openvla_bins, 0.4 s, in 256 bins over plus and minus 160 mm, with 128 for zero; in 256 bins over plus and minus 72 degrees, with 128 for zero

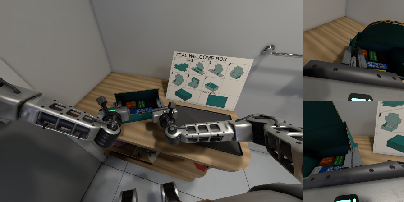R 38 -1 547, -21 -63 75, 98 -17 13, 2. L -169 17 498, -17 -41 90, 99 -11 14, 14. Base. Head -8 46. Camera 494, 0 -70 -72

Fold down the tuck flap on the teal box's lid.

128 128 128 128 128 128 0 118 133 106 122 129 127 46 128 128 128 128 128
